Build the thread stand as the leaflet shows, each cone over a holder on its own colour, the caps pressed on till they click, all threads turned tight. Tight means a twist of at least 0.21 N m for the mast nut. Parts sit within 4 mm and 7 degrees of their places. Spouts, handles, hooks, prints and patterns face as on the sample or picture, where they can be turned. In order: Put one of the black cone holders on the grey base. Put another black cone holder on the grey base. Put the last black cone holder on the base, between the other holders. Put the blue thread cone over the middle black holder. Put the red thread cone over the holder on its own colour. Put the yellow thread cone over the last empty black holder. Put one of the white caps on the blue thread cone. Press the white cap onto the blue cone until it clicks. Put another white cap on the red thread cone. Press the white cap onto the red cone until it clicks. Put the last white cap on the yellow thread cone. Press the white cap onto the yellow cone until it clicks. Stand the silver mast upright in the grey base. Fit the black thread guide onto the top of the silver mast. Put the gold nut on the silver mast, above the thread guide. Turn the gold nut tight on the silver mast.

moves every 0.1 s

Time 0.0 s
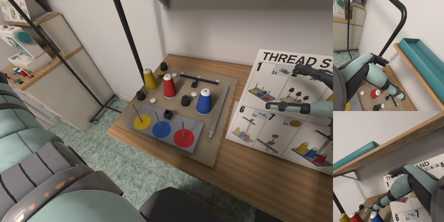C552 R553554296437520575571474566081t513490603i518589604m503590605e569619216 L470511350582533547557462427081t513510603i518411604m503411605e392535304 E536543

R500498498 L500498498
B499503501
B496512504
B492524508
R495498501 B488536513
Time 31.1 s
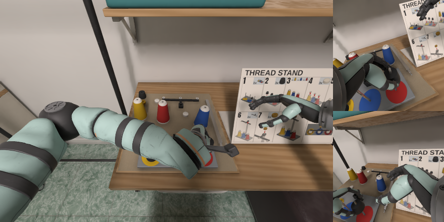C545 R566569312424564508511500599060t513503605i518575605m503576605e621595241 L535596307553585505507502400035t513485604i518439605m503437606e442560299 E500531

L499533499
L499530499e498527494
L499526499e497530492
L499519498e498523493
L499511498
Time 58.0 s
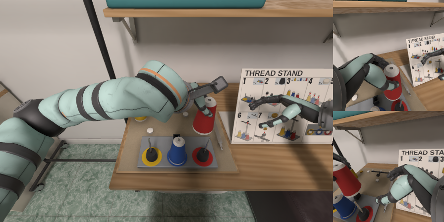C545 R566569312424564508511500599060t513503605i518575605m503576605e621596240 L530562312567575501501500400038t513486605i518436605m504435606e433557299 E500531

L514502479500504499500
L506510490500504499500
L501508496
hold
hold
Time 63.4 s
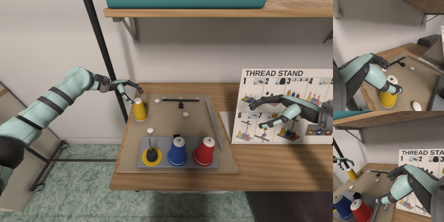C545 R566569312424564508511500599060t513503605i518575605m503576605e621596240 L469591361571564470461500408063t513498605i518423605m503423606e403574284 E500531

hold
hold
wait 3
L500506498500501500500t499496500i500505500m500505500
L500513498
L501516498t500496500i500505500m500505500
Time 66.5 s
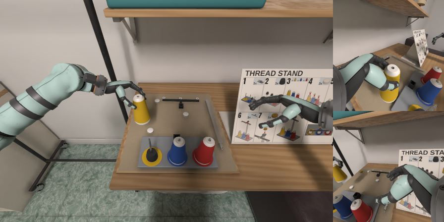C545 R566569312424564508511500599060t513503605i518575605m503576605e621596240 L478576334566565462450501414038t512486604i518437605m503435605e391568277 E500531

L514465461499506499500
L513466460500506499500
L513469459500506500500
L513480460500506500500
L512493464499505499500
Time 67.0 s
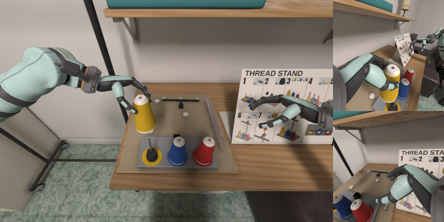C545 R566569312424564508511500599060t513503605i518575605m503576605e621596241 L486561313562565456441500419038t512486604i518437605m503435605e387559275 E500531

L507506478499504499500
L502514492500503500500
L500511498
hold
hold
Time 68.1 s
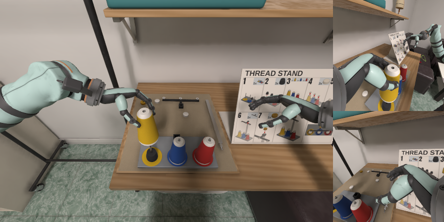C545 R566569312424564508511500599060t513503605i518575605m503576605e621596241 L488567307560565453438500422038t512486604i518437605m503435605e387563274 E500531

L500523499
L500529499
L500532499
L500532499
L499529499
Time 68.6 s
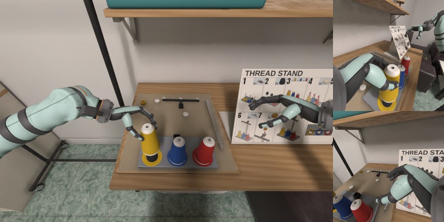C545 R566569312424564508511500599060t513503605i518575605m503576605e621596241 L488583307560564453438500422038t512486604i518437605m503435605e387572271 E500531

L499526499
L499520499
L500513499
L500509499
L500509499
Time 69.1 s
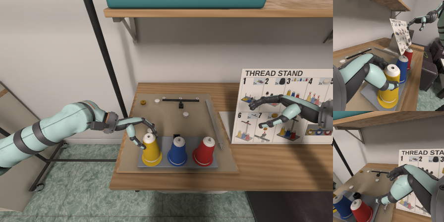C545 R566569312424564508511500599060t513503605i518575605m503576605e621596241 L488594307560565453438500422038t512486604i518437605m503435605e387578268 E500531

L499509499
L499508499
L500504499
hold
hold
hold
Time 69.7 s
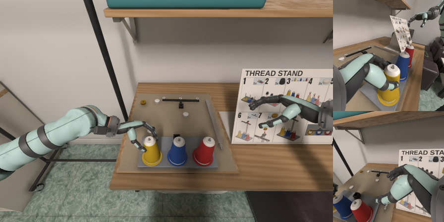C545 R566569312424564508511500599060t513503605i518575605m503576605e621596241 L488598307560565453438500422038t512486604i518437605m503435605e387581268 E500531

Lt501493499i500504499m500503499
Lt500499500i500501500m500501500
Lt500501500i500499500m500499500
Lt500501500i500498500m500498500
Lt500502500i500498500m500497500
Lt500503500i500497500m500497500
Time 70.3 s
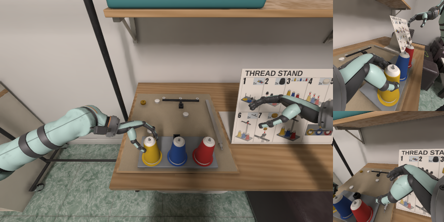C545 R566569312424564508511500599060t513503605i518575605m503576605e621596241 L488598307560565453438500422042t512488605i518435605m503433605e387581268 E500531

Lt500508500i500491500m500492500
Li500491500
Lt501505500m500496500
Lm500499500
Lt500503500i499497500m500504499
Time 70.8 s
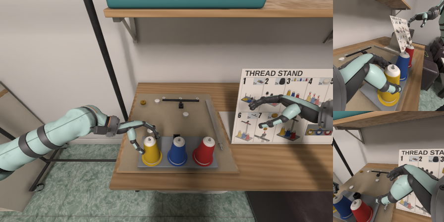C545 R566569312424564508511500599060t513503605i518575605m503576605e621596241 L488598307560565453438500422058t513496605i518425605m503426605e387581268 E500531

Lt500506500i498493500m500518492
Lt500511499i496489499m501534474
Lt500512498i496489498m502531463
Lt500509499m502523466
Lm501510479
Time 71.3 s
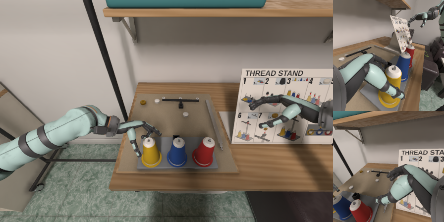C545 R566569312424564508511500599060t513503605i518575605m503576605e621596240 L488598307560565453438500422061t512510603i513412604m505462567e387580267 E500531

Lm500502492
hold
Lm500500499
L499495500t500490501i500511501
L498488500t500485501i500516501
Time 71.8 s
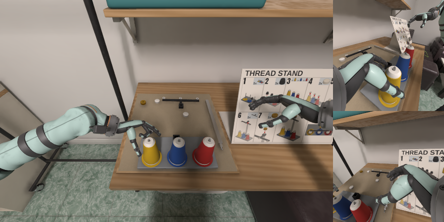C545 R566569312424564508511500599060t513503605i518575605m503576605e621596240 L488597307560565453438500422057t513508604i513414604m505463563e387580268 E500531

L493489504t500485501i500516501
L484500514500499500500t500488500i500513500
L478510521t500494500i500506500
L476515524t500494500i500504500
L480519526t500496500i500502500
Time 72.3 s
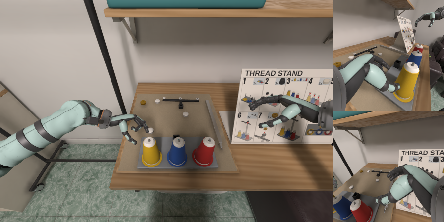C545 R566569313424564508511500599060t513503605i518575605m503576605e621596241 L478600318560564453439500421029t513490605i513433605m505463563e387581267 E500531

L488521529
L497521530i500503500
L506521530t500494499i500508499m500500498
L512519527t500498500i500502500m500500499
L514516523t501500500i500497500m500500501
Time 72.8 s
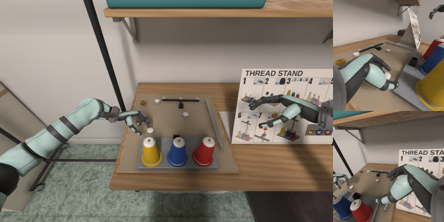C545 R566569312424564508511500599060t513503605i518575605m503576605e621596240 L479612334560564452438500421022t513485604i513438605m505463561e397587274 E500531

L513512517t500502501m500500501
L509508511t500501500
L505503506
L502500502500499500500
hold
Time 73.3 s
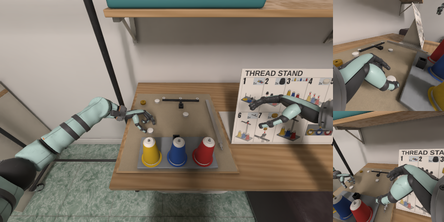C545 R566569312424564508511500599060t513503605i518575605m503576605e621596240 L483616339561564453439500421026t513487604i513434605m505463562e404589278 E500531

hold
hold
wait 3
L500505499t500499500
L500510498t500495500i500505500m500500499
L500511498t500498500i500502500m501500500
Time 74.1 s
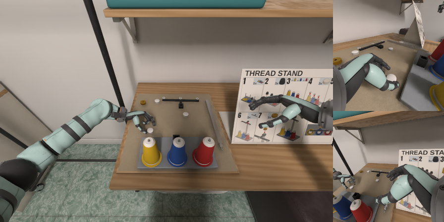C545 R566569312424564508511500599060t513503605i518575605m503576605e621596240 L483618338561564453439500421024t513485604i513435605m505463562e405590277 E500531

L499509499t500497500i500502500m501500500
L499505499t500492499i500507499m500500499
Lt500498500i500502500m499500500
Lt499501500i500499500
Lt499504500i500497501m500500501
Lt499499500i500500501
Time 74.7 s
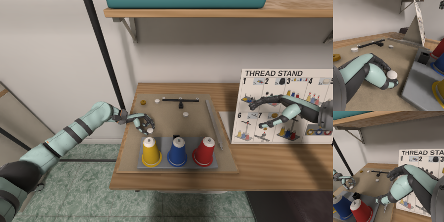C545 R566569312424564508511500599060t513503605i518575605m503576605e621596241 L483621338561564453439500421018t514482604i513439605m505463562e406592277 E500531

Lt499497500i500503500
L500499499501499500500i499504500
Lt499496500i499505500
L500499499500500500500t499496500
Lt499499500i500502500
L499498498t500495499i501506498m500500499
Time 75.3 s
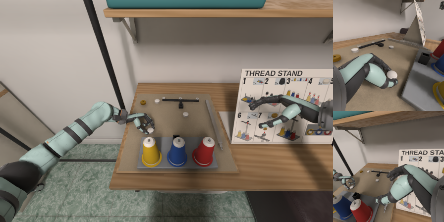C545 R566569312424564508511500599060t513503605i518575605m503576605e621596241 L483621339561564454440500420015t513479605i513441606m505463562e406592277 E500531

L499488498t500491498i501510497m500500497
L500475497500498500500i501509498
L504464493500495500500t500495499i500504499m500500497
L510457487500492500500t501496499i501503500m500500497
L517458478500491500500t501495499i501505499
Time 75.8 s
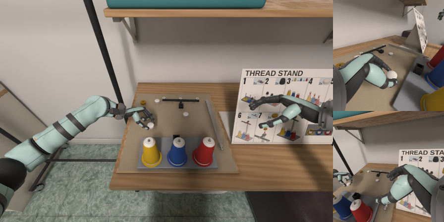C545 R566569312424564508511500599060t513503605i518575605m503576605e621596240 L485607336564565459446500416014t513479604i513442605m505463558e399585277 E500531

L523462471500491499500t501494499i501506499m500500497
L526466468500491499500t501493498i501508498
L527468467499491500500t501491498i501508498m500500498
L528469466499491500500t501490498i501509498m500500498
L528471466500490499500
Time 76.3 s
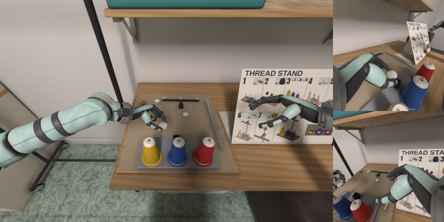C545 R566569312424564508511500599060t513503605i518575605m503576605e621596241 L500589319570565470461500408013t513478604i513443605m505463555e394574278 E500531

L527476468500491499500t501489498i501510498m500499498
L525481470499492499500
L517495479499494499500
L508508489500496499500
L503508495500498500500t501492498i501509498
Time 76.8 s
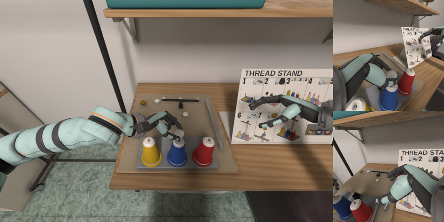C545 R566569313424564508511500599060t513503605i518575605m503576605e621596241 L510583307574564480473500404013t513478605i513443605m505462553e401576282 E500531

Lt501495499i501506499
Lt500496499i500505499m500500501
Lm500501502
hold
L499499499500499500500m500500502
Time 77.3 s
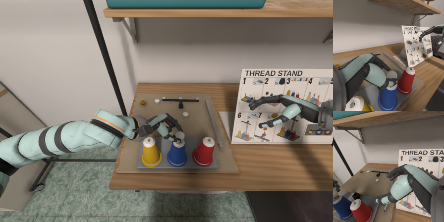C545 R566569312424564508511500599060t513503605i518575605m503576605e621596241 L511585307574564481474500403014t513479605i512442605m505463554e401576283 E500531

hold
hold
L499501498498500499500
L498505498497500499500
L498506498
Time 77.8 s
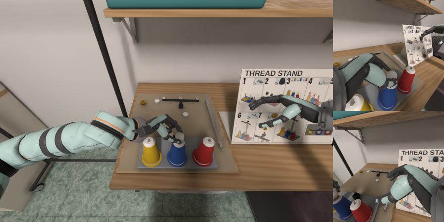C545 R566569312424564508511500599060t513503605i518575605m503576605e621596241 L511586307575564480475499403014t513479605i512442605m505463556e401577282 E500531

L499505498
L500504499
L500504499
L499502499
hold
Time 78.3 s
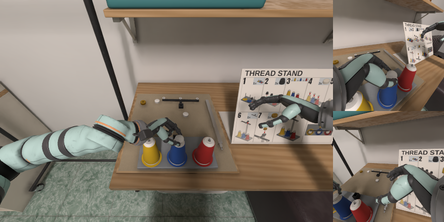C545 R566569312424564508511500599060t513503605i518575605m503576605e621596241 L511589306575563479475498403014t513479605i512442605m505463556e401579281 E500531

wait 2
Lt500498500i501502500
Lt500499500i500500501
Lt500501500i500499500
L500498499t500502500i500499500
L500491498t500503500i500498499
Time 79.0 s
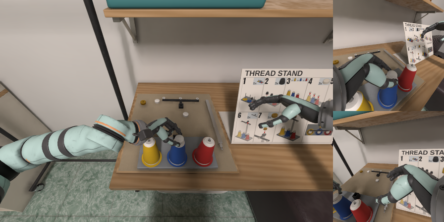C545 R566569312424564508511500599060t513503605i518575605m503576605e621596241 L511588306575563479475498403017t513481605i513441606m505463556e401579281 E500531

L499484496t500503500i500497500
L497487489t500505500i500494500m500501502
L496494483i500496500m500501504
L496501486m500500505
L497505492t499501500m500500504
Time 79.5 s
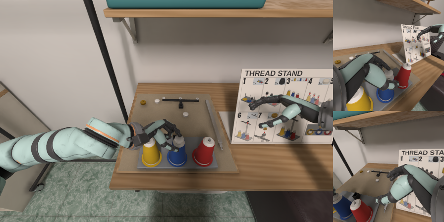C545 R566569312424564508511500599060t513503605i518575605m503576605e621596241 L509585302575563480475498403023t513485605i513436606m505463559e399577281 E500531

L499506496
L500508498
L500510498m500500501
L500511499
hold
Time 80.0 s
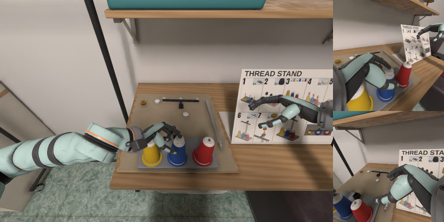C544 R566569313424564509511500599060t513503605i518575605m503576605e621596241 L509587301576563481475500403025t512486605i517433606m505463562e399580280 E500531

Li495503500
L502509499i494504500
hold
L502507499t500501500i495504500
L502498499i494504499
L502487499
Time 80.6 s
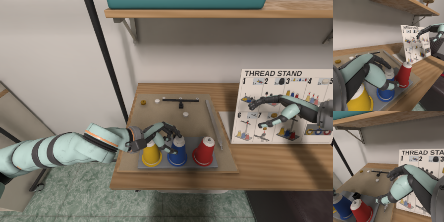C544 R566569313424564508511500599060t513503605i518575605m503576605e621596242 L509587301576563481475501403025t512486605i516433606m505463562e399580280 E500531

L501474500i495504499
L501467502499498501500i498500500
L505479517500496500500i500498500
L509497535500495500500i501498500
L510510544500495500500
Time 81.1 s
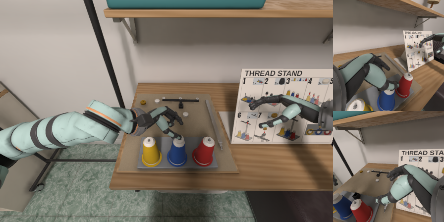C545 R566569313424564509511500599060t513503605i518575605m503576605e621596241 L512577309575564483480498402025t512487605i512435605m505463562e403572286 E500531

L511516546500494500500
L511519545501494500500
L510520544501494500500
L510519543501493500500
L510520543502493500500
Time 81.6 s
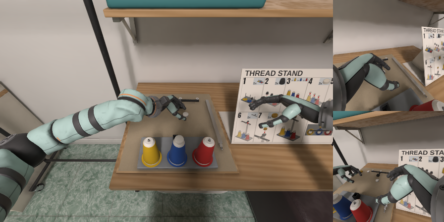C545 R566569312424564508511500599060t513503605i518575605m503576605e621596240 L518587334577564491490498401025t512487605i512434605m505463562e414578289 E500531

L510521544502494500500
L510522543501494500500
L510525541501493500500
L509529537501493500500
L506534528501494501500
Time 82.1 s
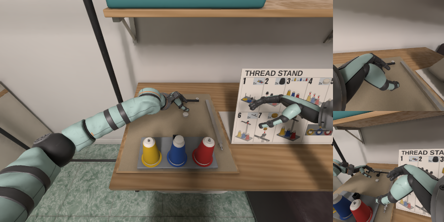C545 R566569312424564508511500599060t513503605i518575605m503576605e621596240 L524601357577564500501499400025t512487605i512434605m505463562e429582292 E500531

L503537518502494501500
L501531509502495500500
L500522502501497500500
L499512499500498500500
hold
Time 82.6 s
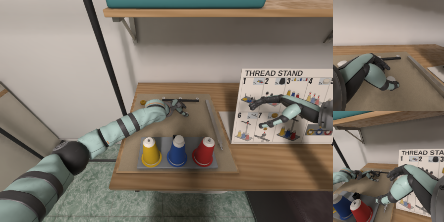C545 R566569312424564508511500599060t513503605i518575605m503576605e621596240 L525615363576564505507500400025t512487605i512434605m505463562e436589290 E500531

hold
hold
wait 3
L499505498t500498500i500501500
L499510498t501494499i501505500m500500499
L499511498t500498500i500502500m499500500
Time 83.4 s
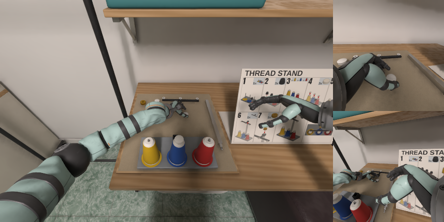C545 R566569312424564508511500599060t513503605i518575605m503576605e621596240 L525618363576564506508500400023t513485605i513436605m505463562e436590289 E500531

L499509498t500497500i500503500
Lt500501500i500501500m500500501
L499500499i500501500
Li500499500
Lt499501500
Lt499498500i500502500
Lt499496500i500504500
